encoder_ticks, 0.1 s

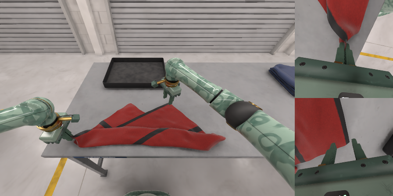R joints 67 14 -58 68 94 -121 -33, 570 -115 862, 0 0 -100, 89 45 0, 42. L joints 54 75 -70 121 96 -91 -16, 361 350 842, 0 -1 -100, -100 0 0, 2. Torso joints 317. Base. Head 0 49. Camera 152 0 1350, 66 0 -75, 0 -100 0
2805,2206,1391,2821,3116,676,1672,42,2663,2901,1247,3428,3139,1016,1861,2,317,0,0,2048,2047,2602

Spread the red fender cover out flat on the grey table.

2793,2209,1390,2821,3100,692,1661,42,2663,2901,1246,3428,3140,1015,1861,0,317,0,0,2048,2045,2602
